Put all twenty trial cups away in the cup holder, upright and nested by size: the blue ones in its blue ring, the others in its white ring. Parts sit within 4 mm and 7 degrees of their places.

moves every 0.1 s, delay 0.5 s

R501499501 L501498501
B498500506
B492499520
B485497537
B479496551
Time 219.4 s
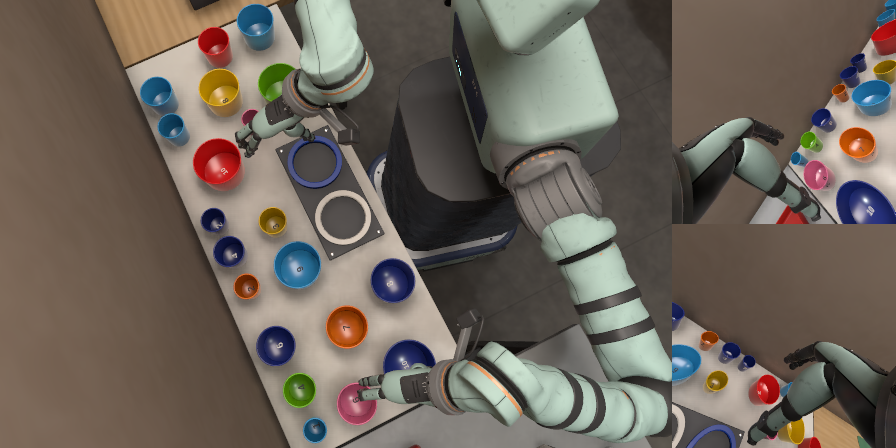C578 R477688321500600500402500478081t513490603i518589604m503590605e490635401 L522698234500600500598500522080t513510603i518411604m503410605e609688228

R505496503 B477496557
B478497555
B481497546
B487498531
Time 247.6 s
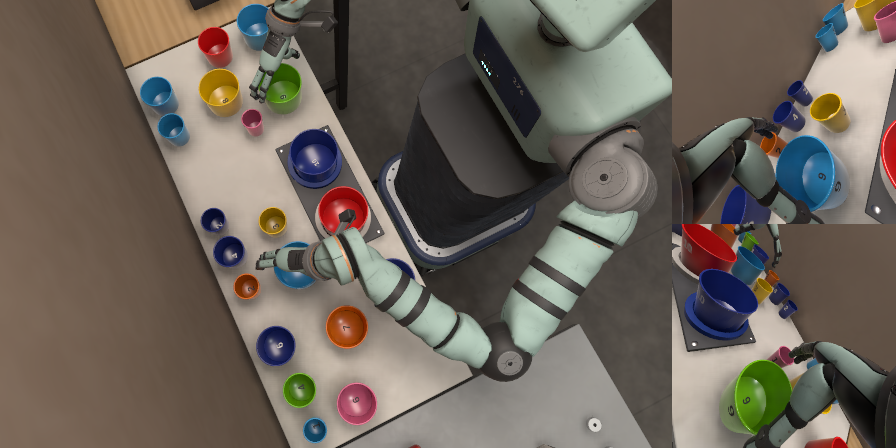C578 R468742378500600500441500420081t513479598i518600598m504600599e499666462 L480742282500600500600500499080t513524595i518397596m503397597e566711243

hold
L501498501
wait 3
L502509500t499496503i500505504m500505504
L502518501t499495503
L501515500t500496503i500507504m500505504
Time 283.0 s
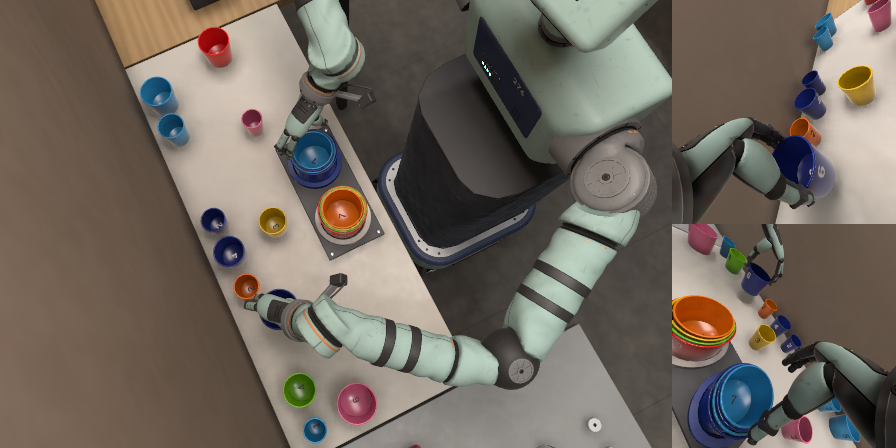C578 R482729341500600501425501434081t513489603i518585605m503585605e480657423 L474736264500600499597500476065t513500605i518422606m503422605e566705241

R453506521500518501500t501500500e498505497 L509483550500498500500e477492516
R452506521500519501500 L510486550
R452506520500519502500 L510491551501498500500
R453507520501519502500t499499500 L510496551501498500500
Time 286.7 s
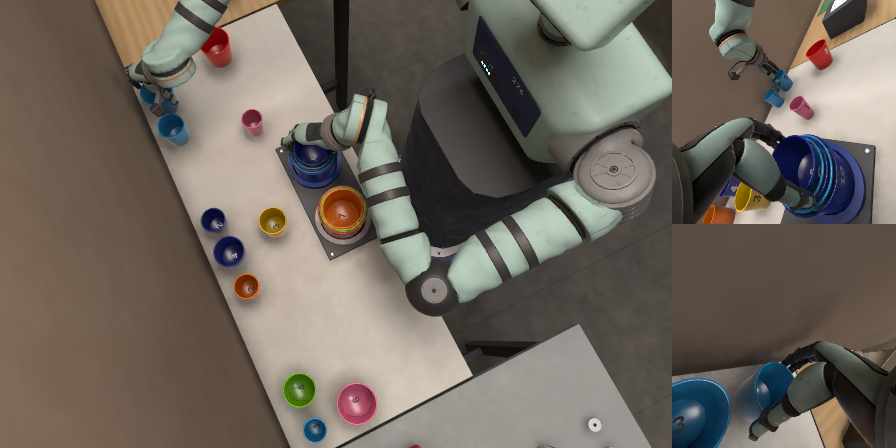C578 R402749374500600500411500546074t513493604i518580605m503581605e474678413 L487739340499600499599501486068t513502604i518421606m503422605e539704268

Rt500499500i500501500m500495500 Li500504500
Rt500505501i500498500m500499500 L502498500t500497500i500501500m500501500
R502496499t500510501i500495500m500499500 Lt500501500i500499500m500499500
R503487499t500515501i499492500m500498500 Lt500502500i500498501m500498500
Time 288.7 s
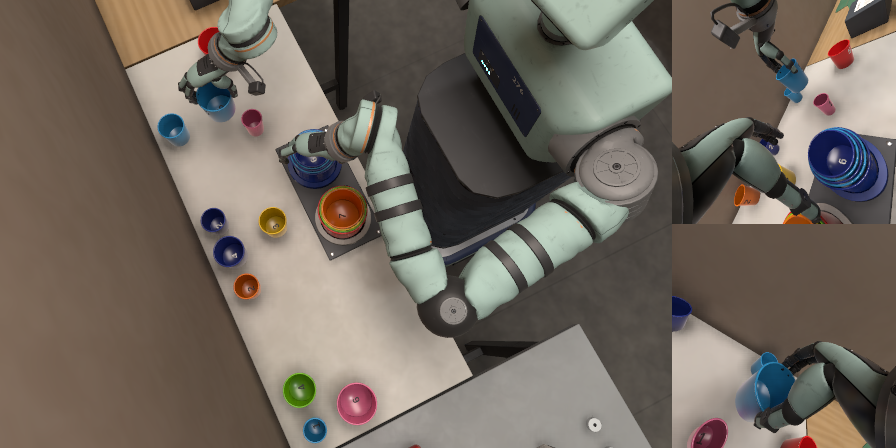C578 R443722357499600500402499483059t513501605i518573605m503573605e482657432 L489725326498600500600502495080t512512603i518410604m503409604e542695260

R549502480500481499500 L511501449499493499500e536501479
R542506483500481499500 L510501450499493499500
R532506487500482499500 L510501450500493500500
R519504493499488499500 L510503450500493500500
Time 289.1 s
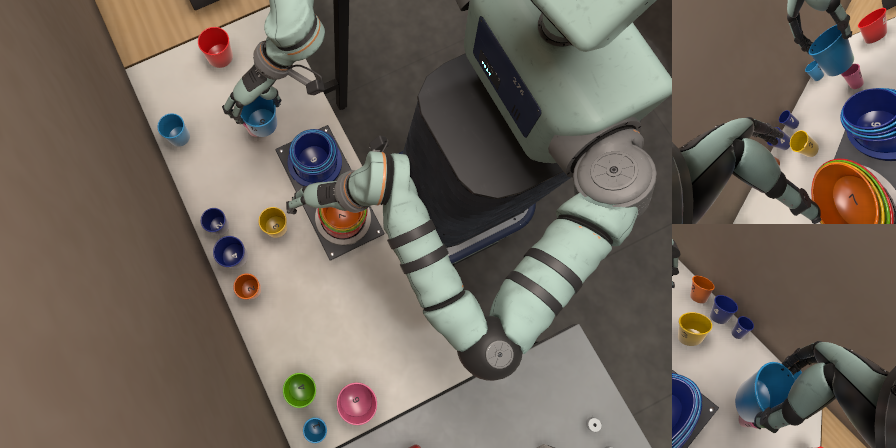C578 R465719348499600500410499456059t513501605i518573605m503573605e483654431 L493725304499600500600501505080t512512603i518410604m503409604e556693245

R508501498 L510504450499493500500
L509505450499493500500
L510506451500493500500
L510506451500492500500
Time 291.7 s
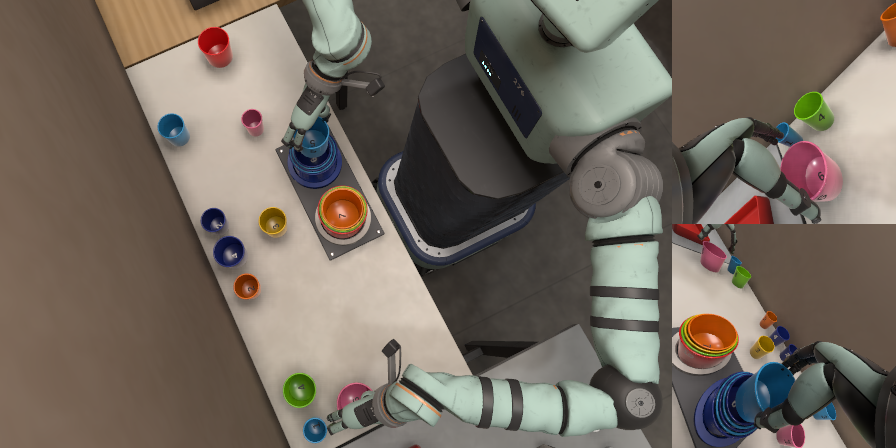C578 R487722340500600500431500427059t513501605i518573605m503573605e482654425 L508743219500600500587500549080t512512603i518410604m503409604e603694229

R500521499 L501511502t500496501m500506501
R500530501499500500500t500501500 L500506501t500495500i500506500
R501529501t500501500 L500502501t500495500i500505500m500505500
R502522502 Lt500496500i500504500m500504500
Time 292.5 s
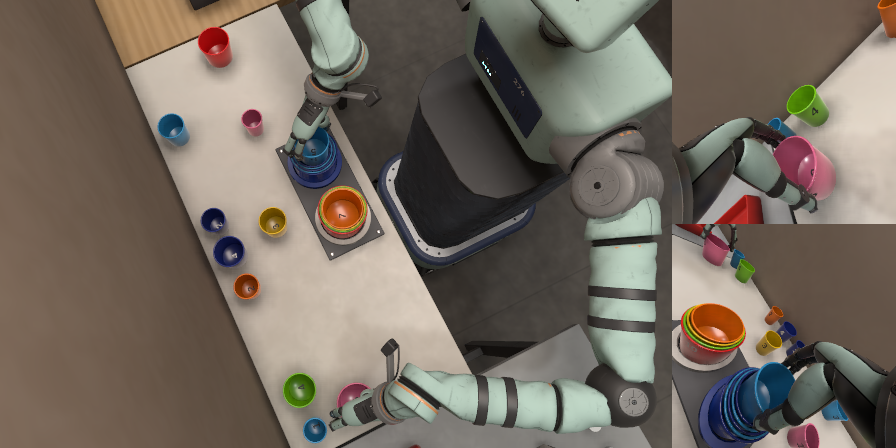C578 R486732338501600499431500427063t513499604i518575605m503574605e479659422 L508749219500600500587500549074t513504605i518417606m503417606e603697229

Rt500502501 Lt500493501i500504501
Ri500499500 Lt500487501i500507501m500502500
Rt500499501i500502500m500503500 L501494502t500487501i500508501m500504500
R501496501t500492499i500512500m500512500 L500484506t501489501
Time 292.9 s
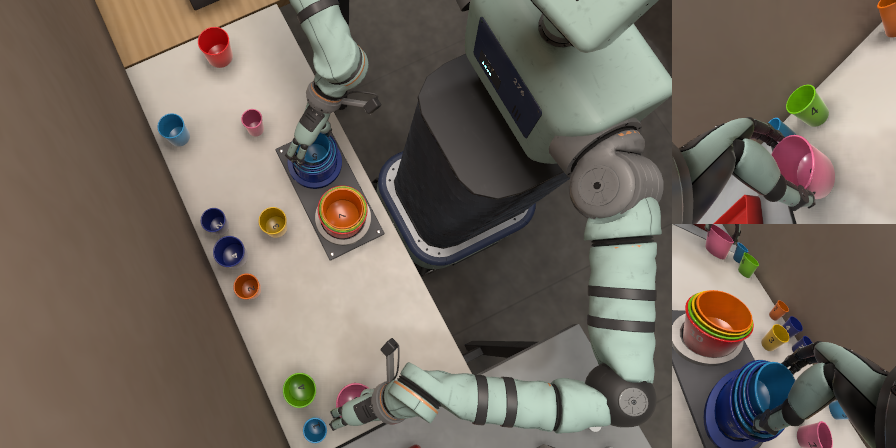C578 R487738339501600498431499427063t513499604i518575605m503575605e477664421 L508749219500600500587500549068t513502604i518421605m503421605e603697229

R501491501t501488497i499513499m500516499 L499476514500501500500
R500483501t500492498i500509499m500510500 L499475531500504500500
R498475504500501500500t500498499 L498478546500507500500
R491471513500504500500t500501501 L497480552500507500500
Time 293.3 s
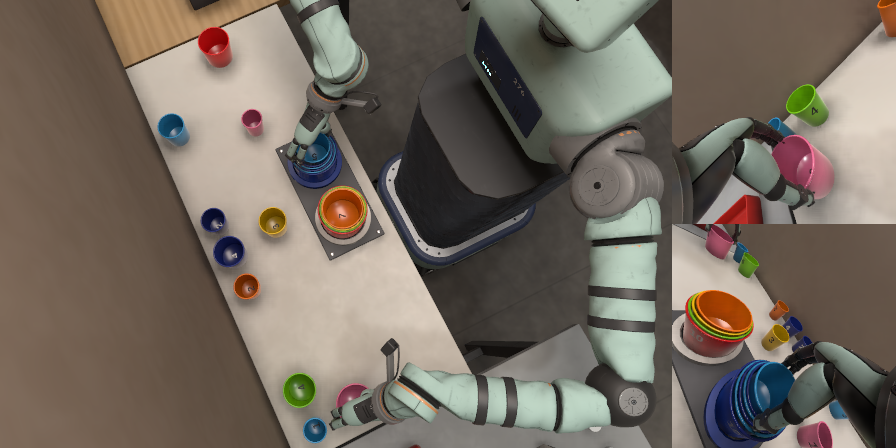C578 R487738339501600498431499427063t513499605i518575605m503575605e477664421 L508749219500600500587500549066t512499605i518421606m504420605e603697229

R482474524500507500500 L496481554501507500500
R473482532500508500500e515491536 L496481555501508500500
R469491537500508500500 L496482554500508500500
R468496539501508500500 L496482554500507499500
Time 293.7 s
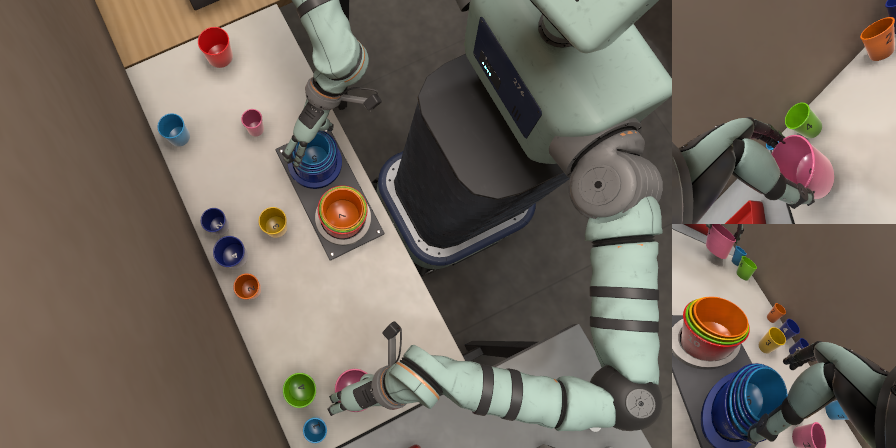C578 R486733339501600498431499428081t513489603i518587605m503589605e478662422 L508740228500600499589500546065t513499605i518421606m504421606e603694229

R468500539501508500500 L497482554501507499500
R468504538501508501500 L497482553501508500500
R468506538501508501500 L497482553500508500500
R469508538501508500500 L497484553500508500500
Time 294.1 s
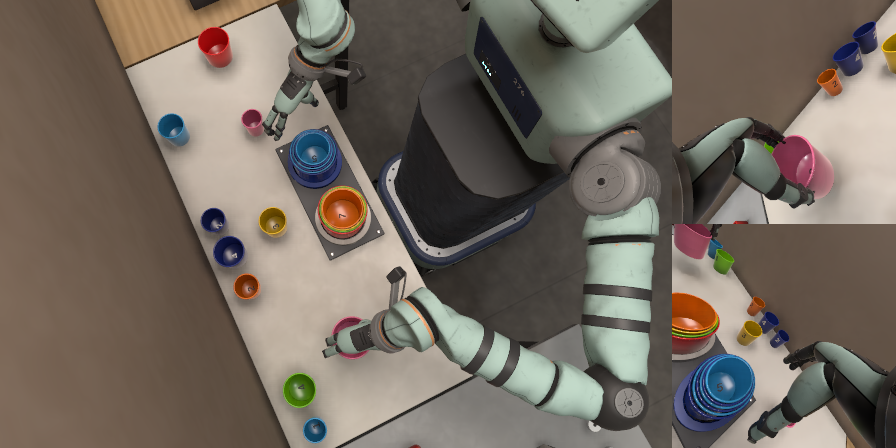C578 R475724352501600498423499436081t513491604i518588605m503589605e486656439 L506731254499600499594501534065t513499605i518421606m504421606e595693229

R469509538500509500500 L497487554501508500500
R469509537500509501500 L497494554501507500500
R470508537501508501500 L498499551500507500500
R470508537501508501500 L499502542500508500500
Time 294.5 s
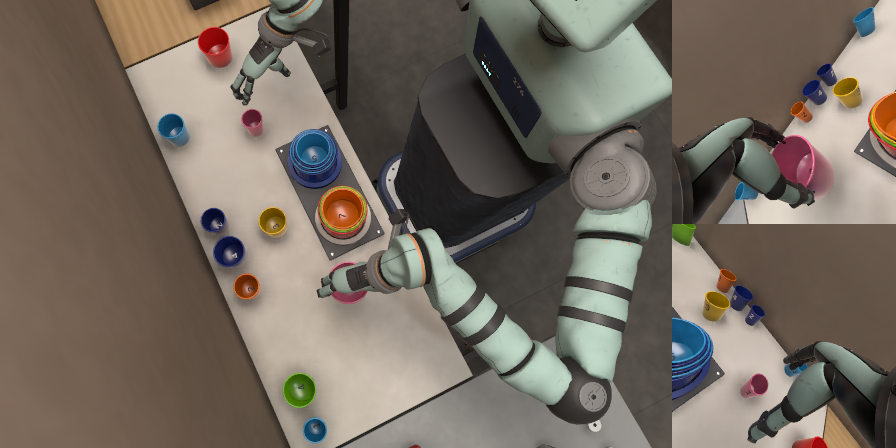C578 R463725367500600499417500444081t513491604i518588605m503589605e491658450 L504725275500600500597500525065t513499605i518421606m504421606e585692231

R470510536500508501500e503501504 L499502531501507500500e479508515
R472516533500508501500 L500500515e490507508
R477520528501508501500
R484522520501508500500 L502499499
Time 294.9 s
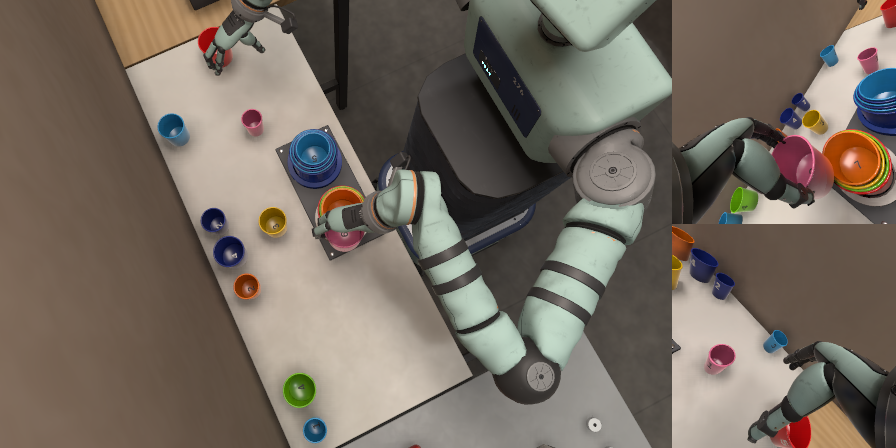C578 R448730384501600499410500456081t513491604i518588605m503588605e497661459 L502721298500600499599500514065t513499605i518421606m504421606e567689238

R490519512501507500500
R496510505501504501500
hold
hold
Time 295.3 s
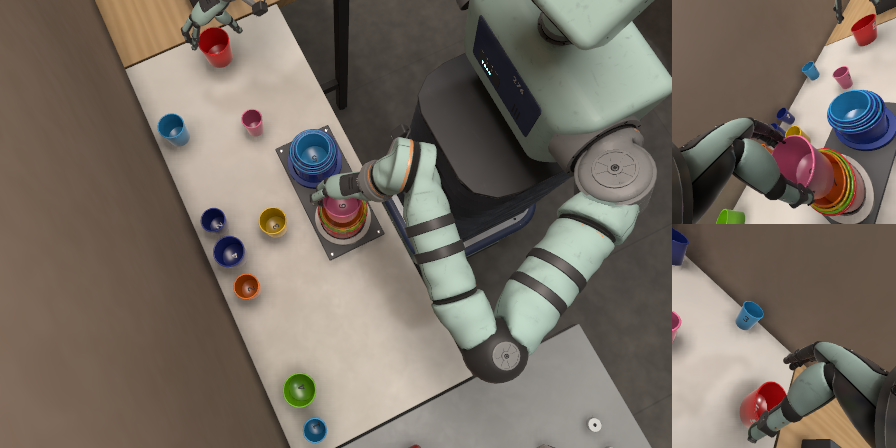C578 R435737399500600499406500467081t513491604i518588605m503588605e499663462 L502722310500600500600500507065t513499605i518421606m504421606e557690244

hold
hold
hold
R502497498 L502499498
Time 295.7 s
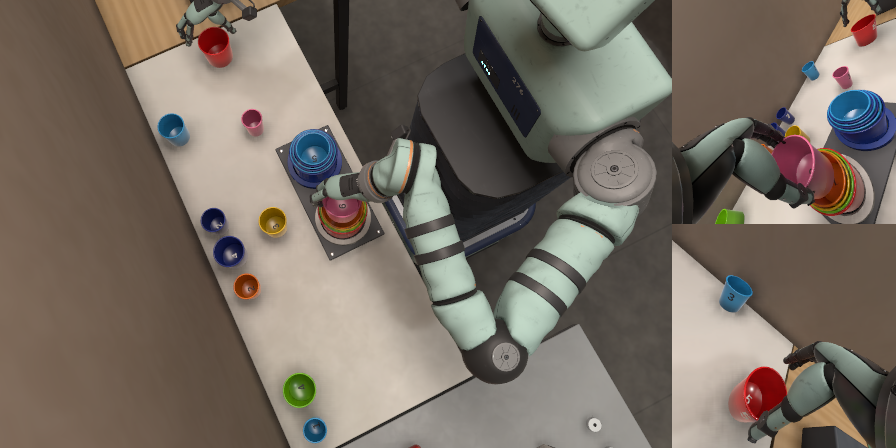C578 R431744404500600500403500474081t513491604i518588605m503588605e497665460 L502722309500600500600500507065t513499605i518421606m504421606e557691244

hold
hold
hold
R501500500t500502500i500499500m500499500 L501500500
R501506500t500508501i500495501m500495500 L501505501501500501500t501495500i500503500m500502500
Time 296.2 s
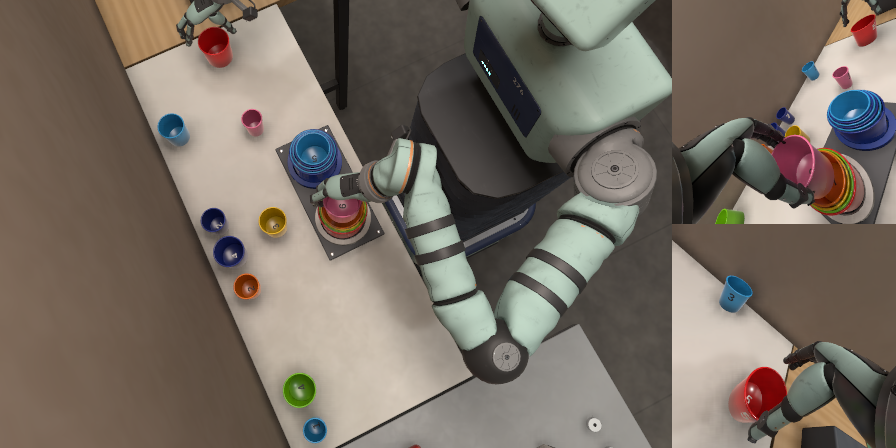C578 R431743404500600500403500474081t513491604i518588605m503588605e497665460 L502722309500600500600500507065t513499605i518421606m504421606e557691244

R501512500500501500500i500494501 L501512501t500499500i500501500m500501500
R501511500t500506500i500494500m500495500 L501520500501500501500t500499500i500501500m500501500
R501507500t500505500i500496500m500495500 L502525499t500499500i500501500m500501500
Rt500505500i500496500m500495500 L502525500
R502499500t500506500i500496500m500495500 L502522500
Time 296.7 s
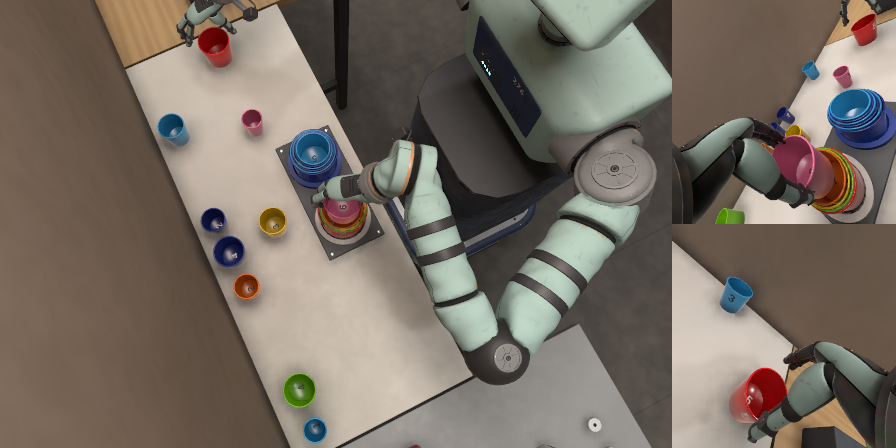C578 R431744404500600500403500474081t513491604i518587605m503588605e497665460 L502723309500600500600500507065t513499605i518421606m504421606e557691244

Rt500505500i500496500m500495500 L502515500
Rt499500500i500501500m500495500 L501509500t500497501
R501498499m500499500 L501504500t500496501
Rt500505500i500497500
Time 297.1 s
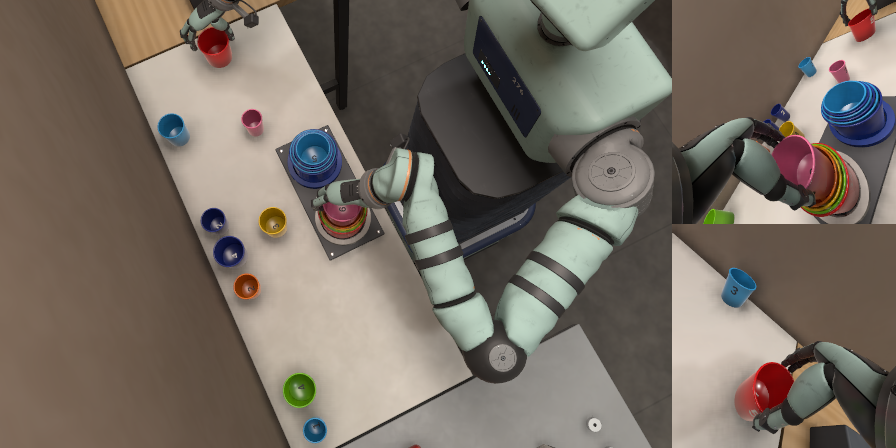C578 R431749404500600500403500475069t513500604i518580605m503582605e495667459 L502731309499600502600501507068t513501604i518421605m504421606e559698244

Rt501511500i500494500m500499500 Lt500495501i500502501
Rt501514500i500492500m500497500 Lm500501500
Rm500496500 Lt500495500
Ri499492501m500495500 Lt500499500i500498500m500497500
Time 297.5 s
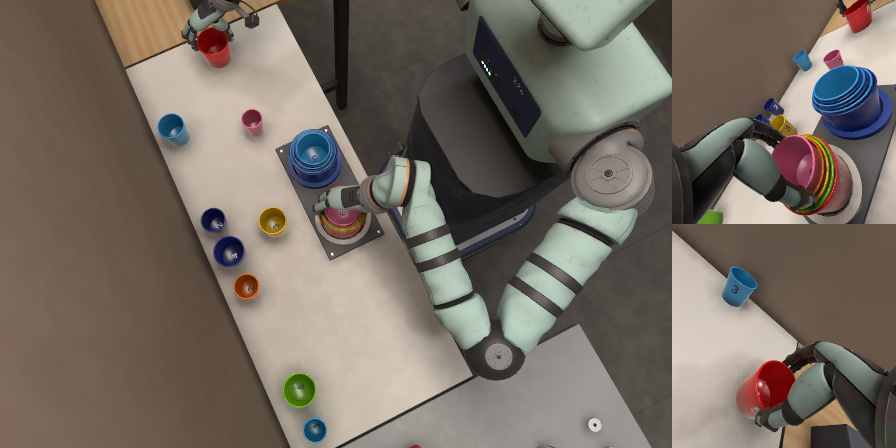C578 R431749404500600500403500475062t513503604i518578605m503577605e495667459 L502739310499600502600501507068t513501604i518421605m504421606e561704244

L501498499t499506499i500492499m500489500
L501497499t499509499i500490498m500488500
Lt500509498m500493499
R502496500 Li500498499
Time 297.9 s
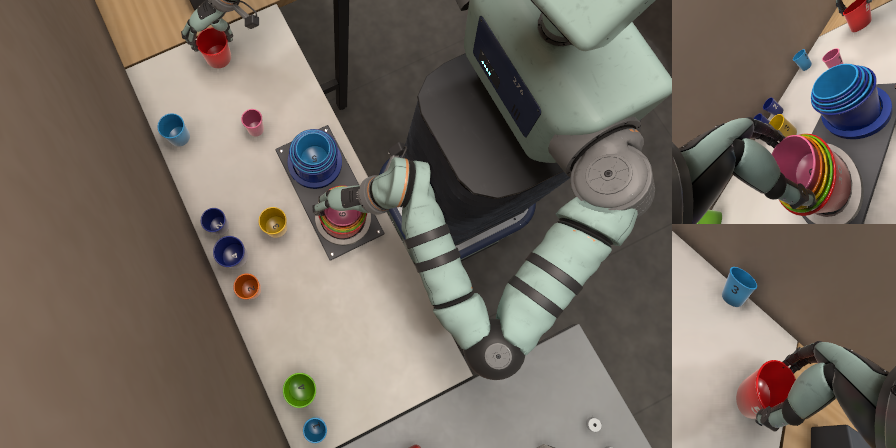C578 R431749404500600500403500475060t513505604i518577605m503577605e495667459 L502739310499600501600501507068t513501605i518420606m504420605e561705244

R503487498 Lm500501500
R506478493500499500500
R516475480500496500500 L502497500
R525476468500493500500 L502494500i500497499
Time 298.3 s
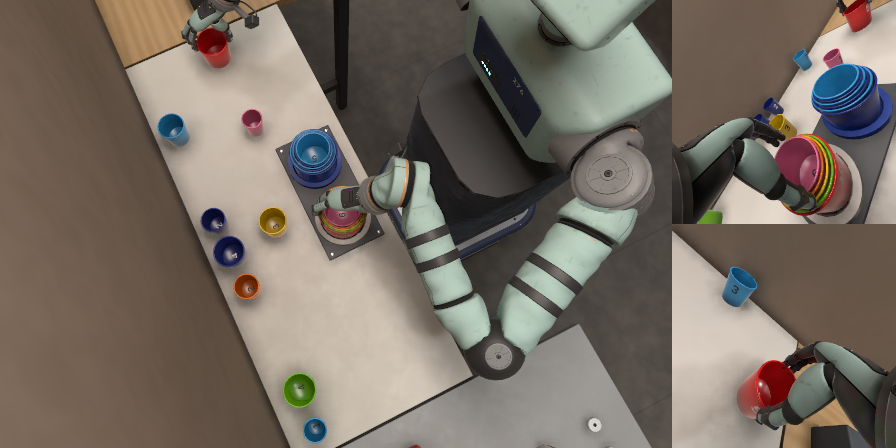C578 R431749404500600500403500475059t513505605i518577606m503577605e495667459 L502739309499600501600501507080t512505604i518413605m504411606e561704244

R529478463500491500500 L502485499
R530479461500491500500 L499477499500501500500
R530480461500491500500e491492486 L489472496499504500500
R531480460500490499500e490490484 L478471492498507500500
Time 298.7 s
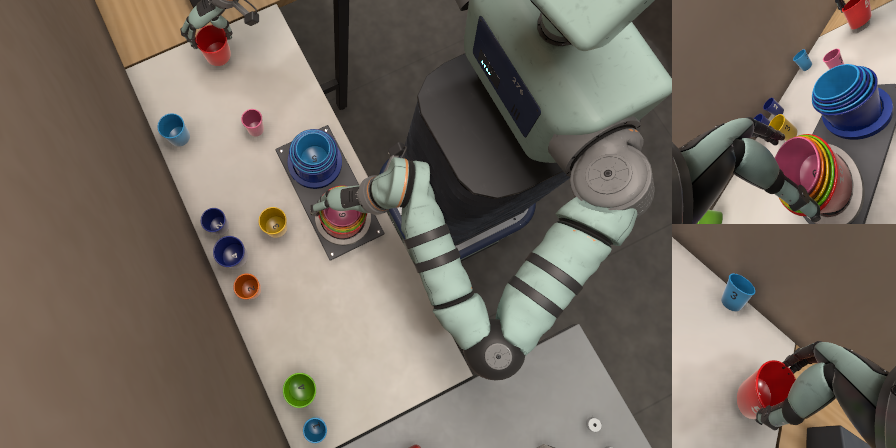C578 R432744402500600500403500475059t513505605i517577606m503577605e497665460 L502739309499600501600501507080t513511603i518414605m504410605e561704244

R531481460500491499500 L467479488498508500500
R530481460500491500500 L459489485498508501500
R530482461499491500500 L456495483498508501500e489509511
R531482461499491499500 L455498483498508501500
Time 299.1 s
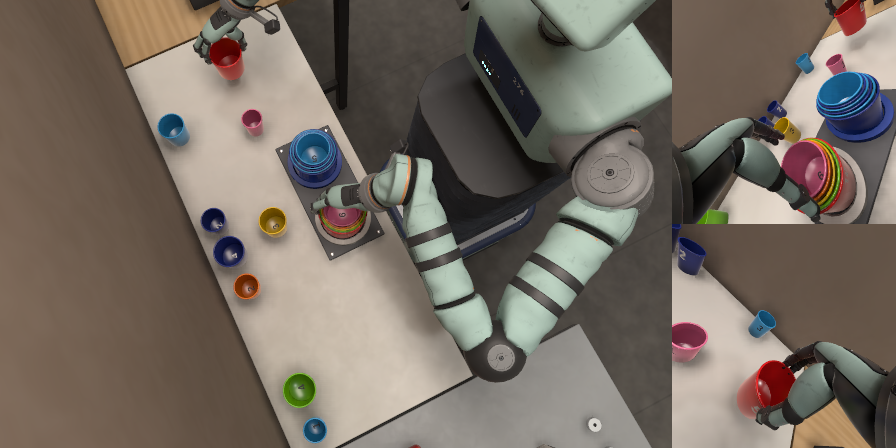C578 R443735387499600500407500463059t513505605i517577606m503577605e496663458 L502734309499600501600501506080t513511603i518412605m504410605e560700244

R531482460500491499500 L456505484498508501500
R531484460500491500500 L458511484498508502500
R532489460500490500500 L458516484497508502500
R532493459499490500500e489492459 L459519485497508501500
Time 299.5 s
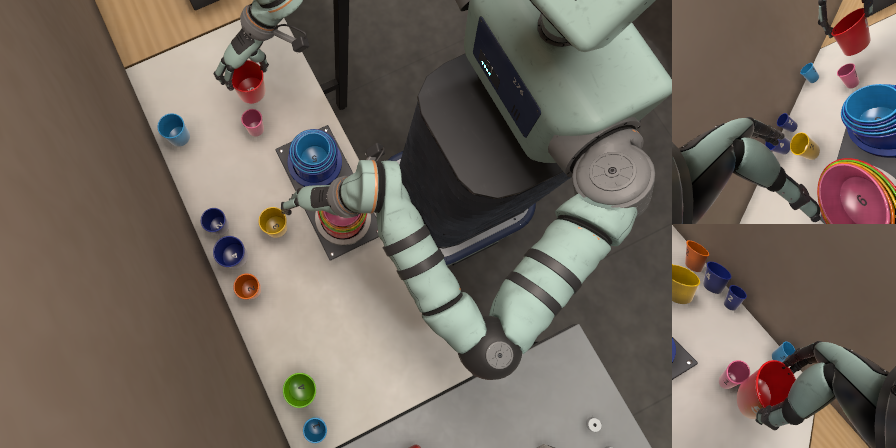C578 R458726367499600500414500449059t513505605i517577606m503577605e490658448 L485725303499600498600501493080t513511603i518411604m504410605e555697247

R532497459499491500500 L462523486497508501500
R533498459500491500500 L467526488497508502500
R533498458500491500500 L476526491498508502500
R532499458499491500500 L486522494498507502500
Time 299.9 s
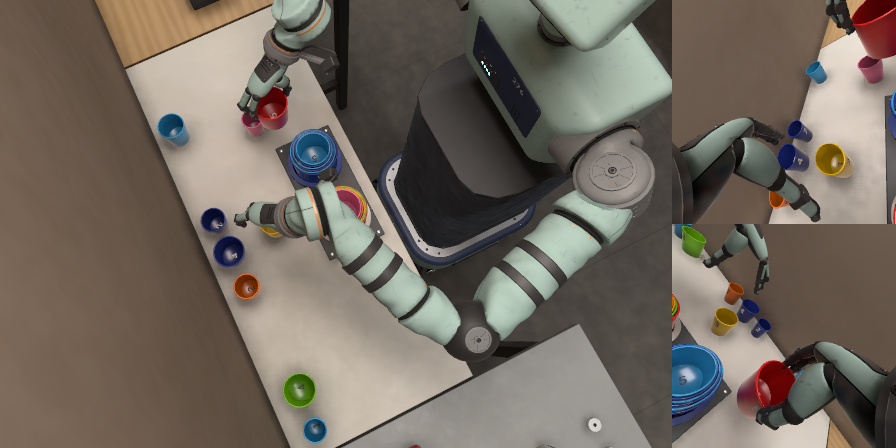C578 R471720350500600500422500438059t513505605i517577606m503577605e484654434 L465728296499600496598500480080t513511603i518411604m504410605e548700254

R532502459499491499500 L494513497498504502500
R531504462499491499500
R526504468499491500500
R519504476499491500500
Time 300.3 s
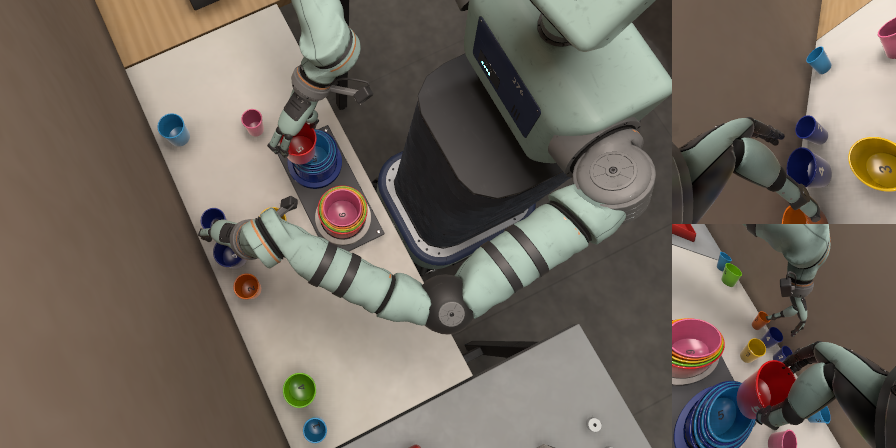C578 R485719331500600501431500427059t513505605i517577606m503577605e481651414 L449739291498600492595499468080t513511603i518411604m504410605e541703265

R510502487
hold
Rt499512500i500492500
hold
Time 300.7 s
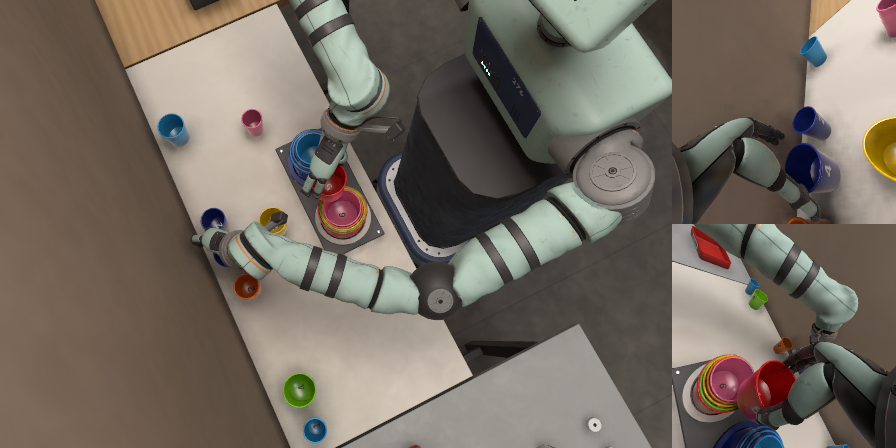C578 R498721314500600501442501419059t513505605i517577606m503577605e482652395 L446744289496600491593500463080t513511603i518411604m504410605e540704267

R501498501
hold
R501499501
R501499502 L501497501
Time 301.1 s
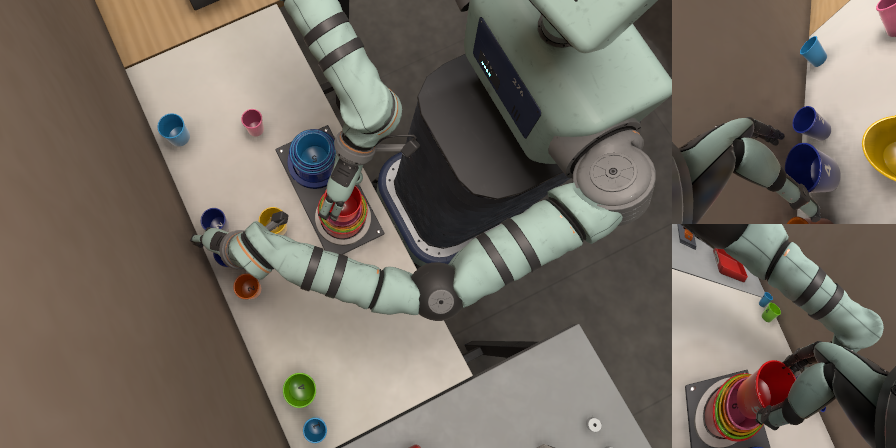C578 R502722309500600500447500415059t513505605i517577606m503577605e482653392 L446744289496599491593500463080t513511603i518411604m504410605e540704267

hold
hold
Rt502512499
hold
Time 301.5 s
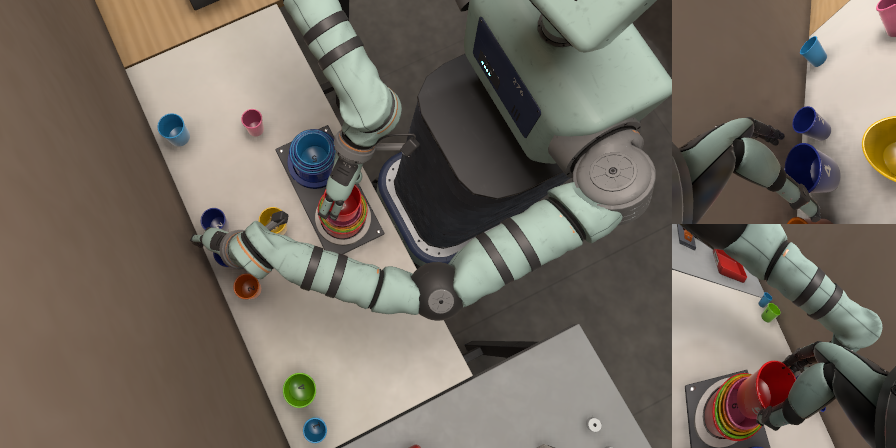C578 R502722309500600500447500415059t512505605i518576605m503576605e482653392 L446744289496599491593500463080t513511603i518411604m504410605e540704267

R501502500t501506500i500496500m500498500 L502503501t500493502i500505501m500505500
R502508500t499500500i500499500m500499500 L502511502
R502515500499499500500t499499500i500501500m500501500 L501513501i500505501
R502522501 L501510501i500500499m500504500
R501525501 L501505500t500497500i500498499m500504500
